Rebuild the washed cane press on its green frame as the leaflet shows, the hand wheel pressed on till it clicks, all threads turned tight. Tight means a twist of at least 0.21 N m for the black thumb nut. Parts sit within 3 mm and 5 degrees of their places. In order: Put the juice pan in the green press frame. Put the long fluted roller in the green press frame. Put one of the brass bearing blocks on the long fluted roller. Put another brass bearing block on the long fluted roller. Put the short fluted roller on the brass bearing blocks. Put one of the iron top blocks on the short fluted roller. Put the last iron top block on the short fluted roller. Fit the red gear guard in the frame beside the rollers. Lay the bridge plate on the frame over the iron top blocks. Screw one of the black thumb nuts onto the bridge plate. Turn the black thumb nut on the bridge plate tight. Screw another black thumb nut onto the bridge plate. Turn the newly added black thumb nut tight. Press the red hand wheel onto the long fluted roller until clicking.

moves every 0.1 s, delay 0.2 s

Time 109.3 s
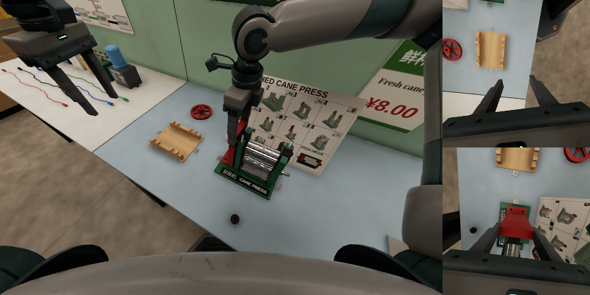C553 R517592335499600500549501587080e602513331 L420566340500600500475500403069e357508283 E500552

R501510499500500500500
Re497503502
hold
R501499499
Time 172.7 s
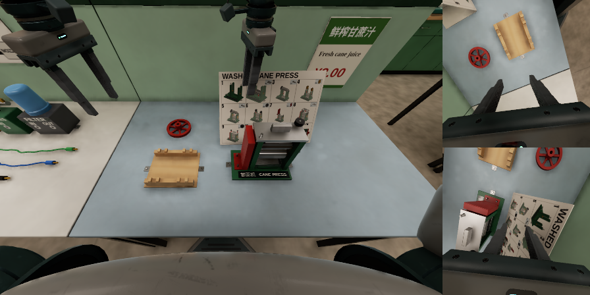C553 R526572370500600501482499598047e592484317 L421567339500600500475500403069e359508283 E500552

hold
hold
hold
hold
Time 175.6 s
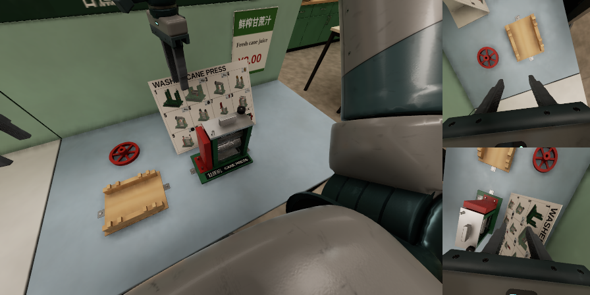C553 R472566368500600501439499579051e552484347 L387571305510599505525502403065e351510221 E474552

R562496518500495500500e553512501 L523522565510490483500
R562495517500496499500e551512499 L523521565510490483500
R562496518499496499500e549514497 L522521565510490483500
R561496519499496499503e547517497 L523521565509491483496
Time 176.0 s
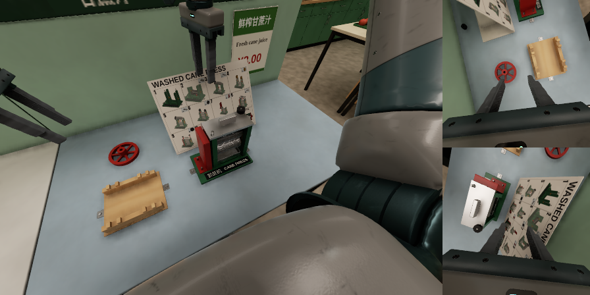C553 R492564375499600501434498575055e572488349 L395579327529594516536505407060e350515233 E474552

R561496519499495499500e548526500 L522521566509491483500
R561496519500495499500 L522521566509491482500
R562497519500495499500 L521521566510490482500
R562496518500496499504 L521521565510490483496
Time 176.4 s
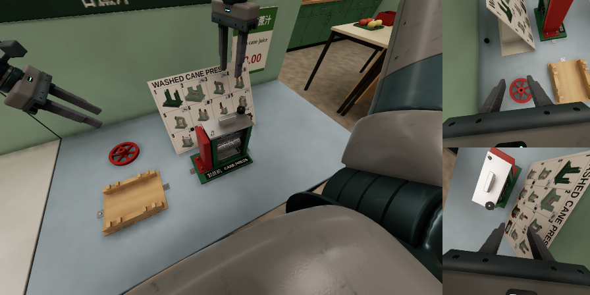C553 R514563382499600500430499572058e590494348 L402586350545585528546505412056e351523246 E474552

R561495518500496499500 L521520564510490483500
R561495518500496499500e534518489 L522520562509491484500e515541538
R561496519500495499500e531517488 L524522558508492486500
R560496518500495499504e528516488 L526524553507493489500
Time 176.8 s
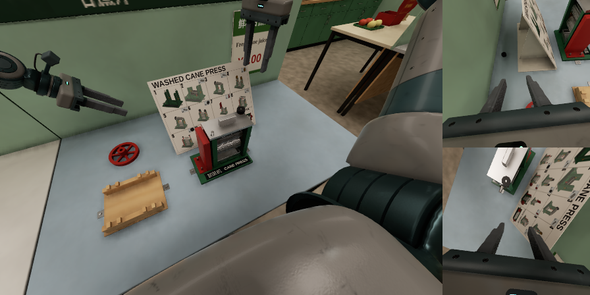C553 R535562389499600500426500568062e606503345 L409594373557571542557503418052e354537259 E474552

R559498518500495499500e525517490 L529526547505495491500
R555502516500496499500e522517491 L530527542504496494500
R541511512501497499500 L532528536503497496500
R524517506501498499500 L533529531
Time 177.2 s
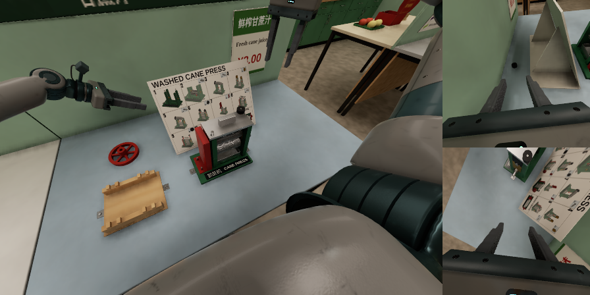C553 R556561396499600500422500563066e617509340 L418603391563560550562500422052e360549272 E474552

R510515501 L533530528
L532529526
L529525523
R499499499500500500500 L524520518
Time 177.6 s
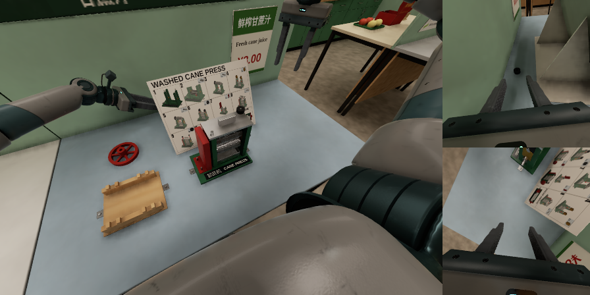C553 R564567399500600500421500561066e623514338 L429613403563558552564500423052e369558283 E474552

L515513511
R499498498
hold
hold
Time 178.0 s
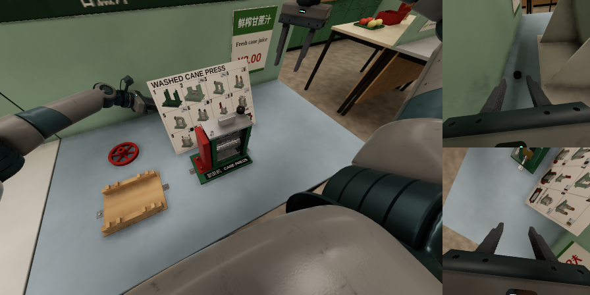C553 R564567399500600500421500561066e623515338 L437620409563557552564500423052e378564291 E474552

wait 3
R499499499
R498498498 L499498498
hold
hold
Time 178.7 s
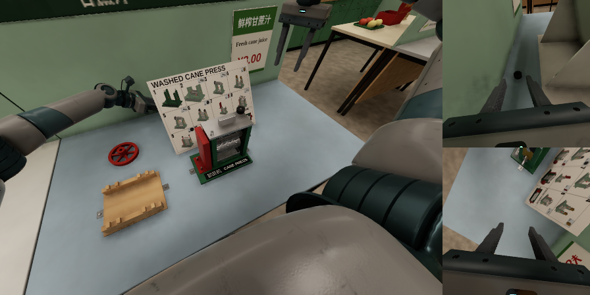C553 R564567399500600500421500561066e623515338 L437621409563557552564500423052e378565291 E474552

hold
hold
L508505504
L515512509500501500500e521509516
L522518513
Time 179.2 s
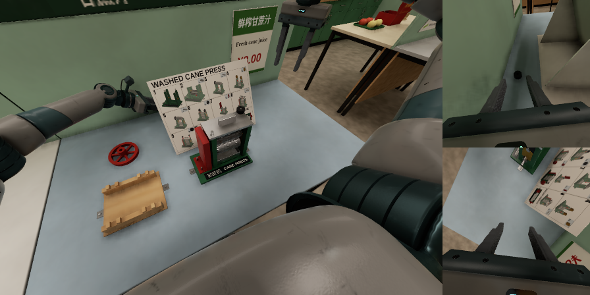C553 R564567398500600500421500561066e623515338 L437620409563557552564500423052e378564291 E474552

L523519515500501500500
L522518514
L520516513
L517514511
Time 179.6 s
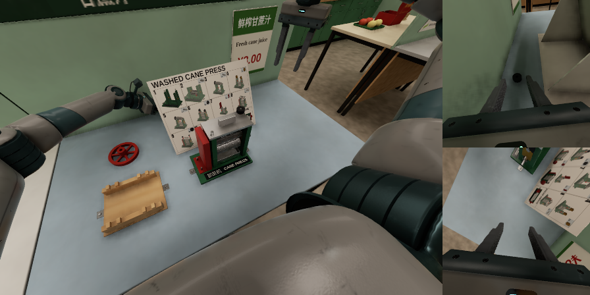C553 R564567399500600500421500561066e623515338 L443626414564557551563500422052e385568296 E474552

L514511509
L509507505
L504503502
hold
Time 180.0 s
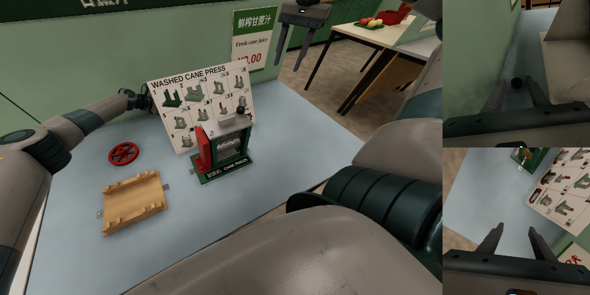C553 R564567398500600500421500561066e623515338 L450632418564557551563500422052e394573301 E474552

L500499499500500500460
L500498498500500500460
L500498498500500500460
L500498498501500500490
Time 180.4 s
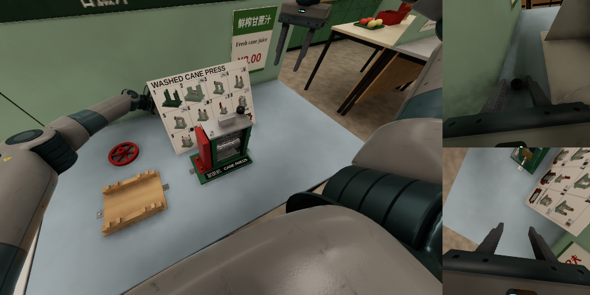C553 R564567398500600500421500561066e623515338 L451633419564557551563500422043e396574302 E474552

L499498498501500500490
L499499498500500500490
hold
hold
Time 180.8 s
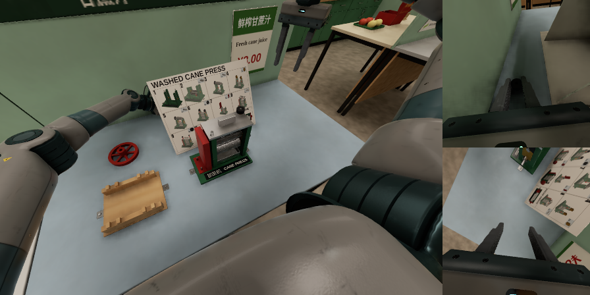C553 R564567398500600500421500561066e623515338 L451633419564557552563500422027e395574302 E474552

hold
hold
hold
L492491492
L483483485
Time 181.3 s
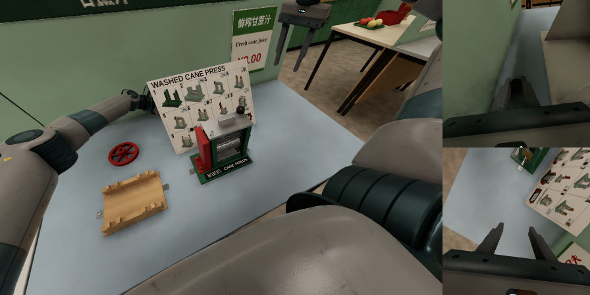C553 R564567398500600500421500561066e623515338 L451633419564558551563500422027e396574302 E474552

L474476479
L471472475e466480481
L466467470e462477476
L460462467500501500500e460474472
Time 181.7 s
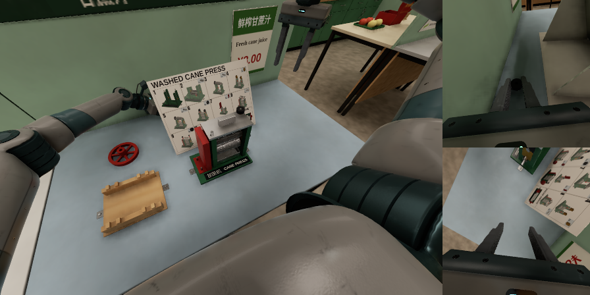C553 R564567398500600500421500561066e623515338 L445628414563558552563500423027e388570298 E474552

L456460464e459475466
L456459462e461476464
L461457460500502499500e465476465
L468455457500504499500
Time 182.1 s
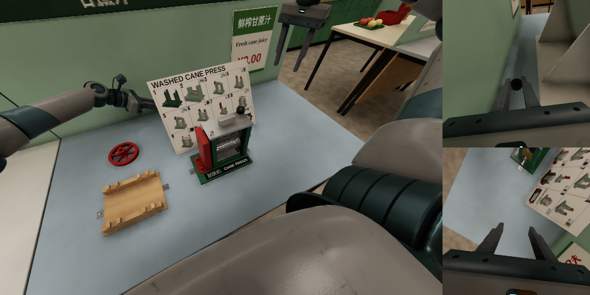C553 R564567398500600500421500561066e623515338 L431615404563558552563500422027e374561288 E474552

L482453453500507500500
L498454448500510500500
L513455447500512500500
L524457446499514500500
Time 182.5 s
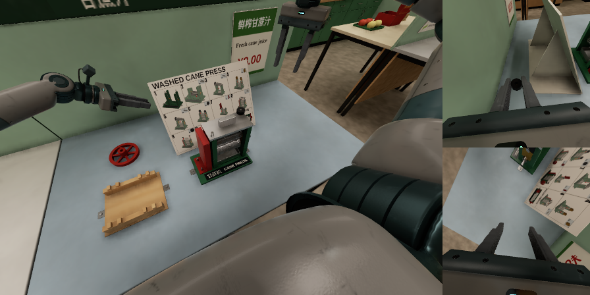C553 R564568399500600500421500561066e623515339 L422601389566557549560501420027e361553274 E474552

L530459447499515500500e491480482
L533460447499515500500e494479486
L538463448499515499500e496482489
L543466450500514499500e499485495
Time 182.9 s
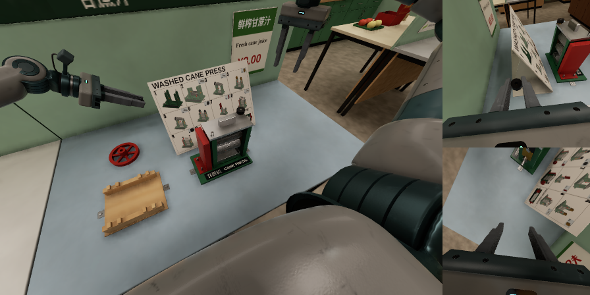C553 R564567399500600500421500561066e623515339 L429586371572558538547501412027e355544264 E474552

L550472453500514499500e502486500
L555478457500513500500
L559486462499511500500
L562491467499510500500
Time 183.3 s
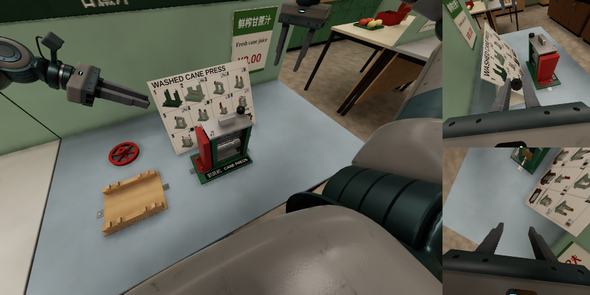C553 R564567399500600500421500561066e623515339 L445575354577558526532500405027e354537260 E474552

L564495470500509499500
L565497471500509499500e519488526
L565498471500508499500e522487528
L565499472500508500500e526485531
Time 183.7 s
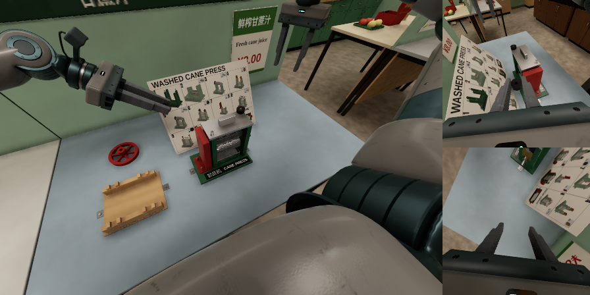C553 R564567399500600500421500561066e623515339 L466572343580558517520500402027e357533265 E474552

L564499472500508500500
L560502474500507500500
L544510480500505499500
L526516487500503499500
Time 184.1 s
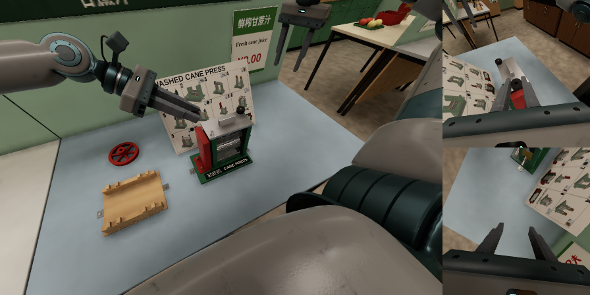C553 R564567399500600500421500561066e623515339 L489572334581558509511500401027e366527276 E474552

L510515493
hold
hold
hold
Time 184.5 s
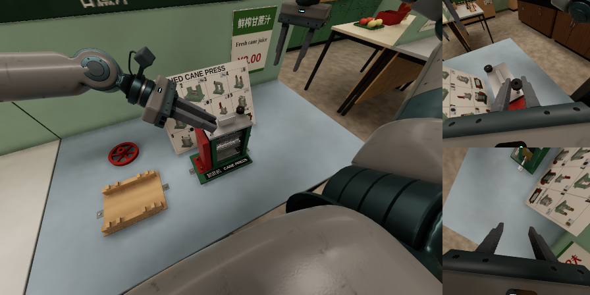C553 R564567399500600500421500561066e622515339 L499576330582557505507499400027e371527282 E474552

hold
L500503499
L499507499501500500500
L498511498
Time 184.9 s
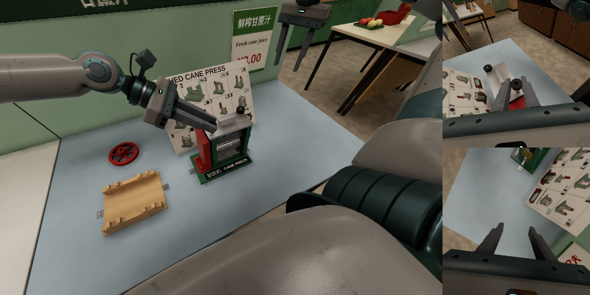C553 R564567399500600500421500561066e623515339 L499577330582558505507499400027e372527283 E474552

L498511498
L499511498
L500510499
L500507498
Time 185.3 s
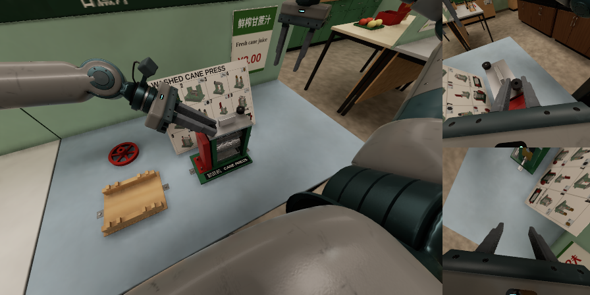C553 R564567399500600500421500561066e623515339 L498581330582557506507500400027e371529283 E474552

hold
hold
L499501498500507501500
L500501498500513501500
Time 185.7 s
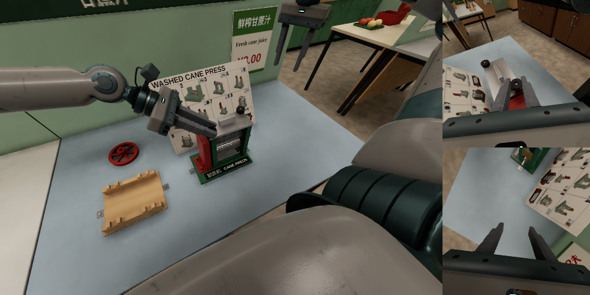C553 R564567399500600500421500561066e623515339 L499583330582557506507500400027e371530283 E474552

R499499499 L499501497500519500500
L500501497500521500500e517527521
L499501497500522500500
L499501497500523500500
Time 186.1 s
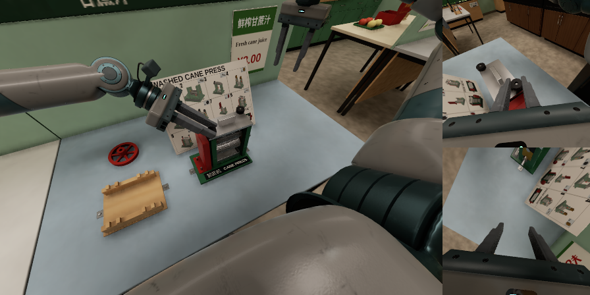C553 R564567399500600500421500561066e622515339 L498582330581558492491500400027e372537286 E474552

L499501497501523500500
L499501496501523500500
L499501497500522500500
L499501497500520500500
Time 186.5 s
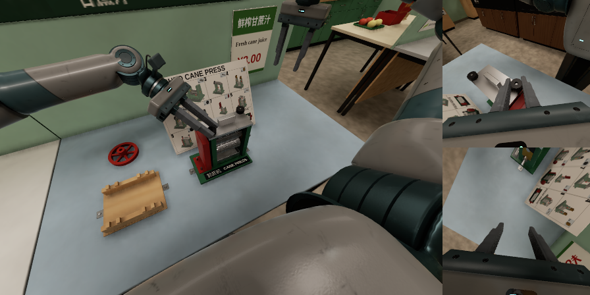C553 R563567399500600500421500561066e622514339 L498582329576558470464500407027e380544294 E474552

L499501497500515500500
L499501498500510500517
L499501498
hold
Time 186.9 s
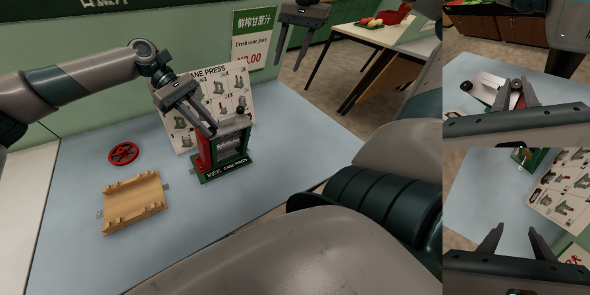C553 R563567399500600500421500561066e622514339 L498582329568558454444500417029e389547301 E474552

L499499498501501500500
hold
L499499498504500505500
L499499499508500510500e505473501
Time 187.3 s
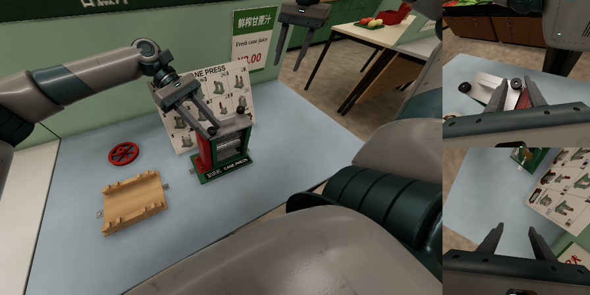C553 R564567399500600500421500561066e622514339 L498583329566558452441500419044e392548302 E474552

L500499499511500515500
L499500499513500517500
L499501499514500518500
L498501500514500519500
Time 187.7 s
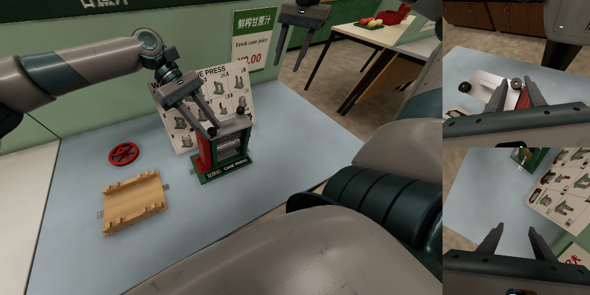C553 R564567399500600500421500561066e623515338 L498584329558569458441500419044e393541302 E474552

L498501500514500519500e521454499
L497501500514500519500
L497501500514500518500
L497500500514500518500
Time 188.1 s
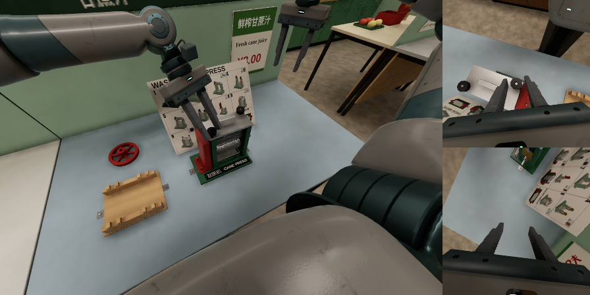C553 R564567399500600500421500561066e623515339 L497584329540587470441500419044e398525302 E474552

L497499500514500518500
L497499501514500518500
L497499500513500517500e535462494
L498498500511500516500
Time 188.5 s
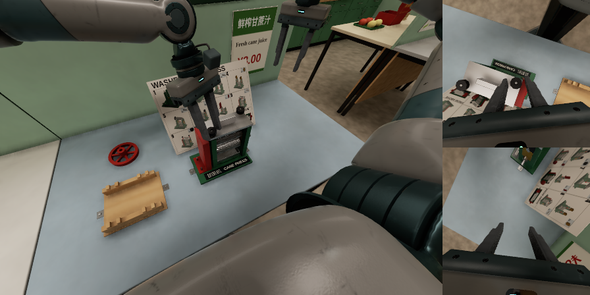C553 R563567399500600500421500561066e622515339 L497585330520597486441500419044e406510301 E474552

L498498500509500512500
L498498499506500508500
hold
hold
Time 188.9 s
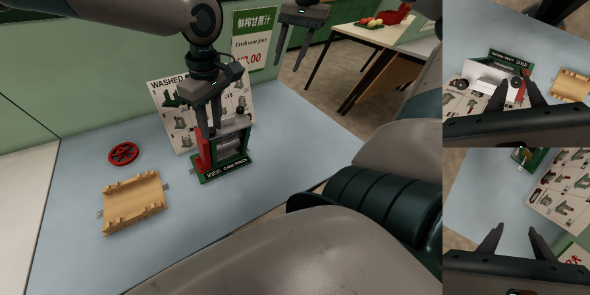C553 R563567399500600500421500561066e622514339 L496584330502600498441500419044e417497299 E474552

hold
hold
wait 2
L501499499500500500494
L501499499500500500460
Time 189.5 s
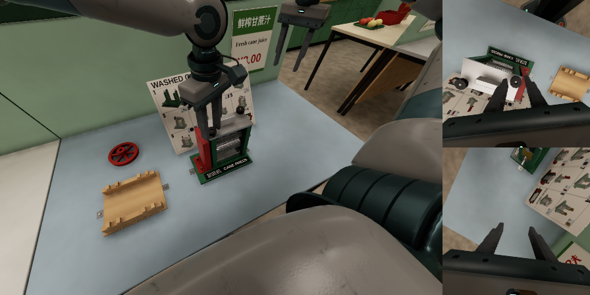C553 R563567399500600500421500561066e622514339 L496584330500600500441500419044e419496298 E474552

L501499499500500500461
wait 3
L500501499
L500502499
hold
hold
L500502498500522500500
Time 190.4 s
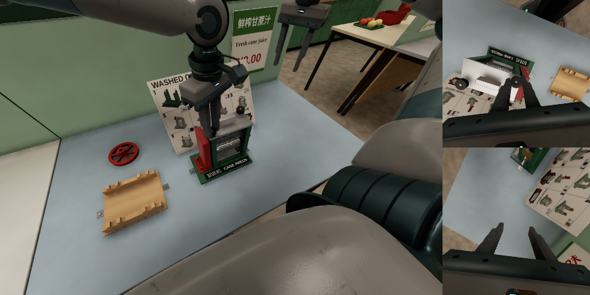C553 R563567399500600500421500561066e622515339 L496584330500600500441500419027e420496298 E474552

L501502498500544500500
L500502498500560500500e493526513
L500502498500564500500
L500502498500565500500
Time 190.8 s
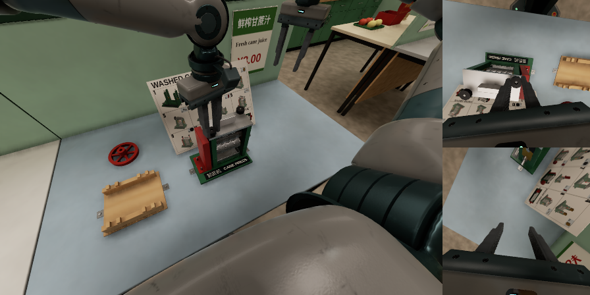C553 R563567399500600500421500561066e622515339 L496584330500600500419500441027e419499300 E474552

L500502498500565500500e495526511
L500502498500565500500
L500502498500565500500
L500502498500565500500
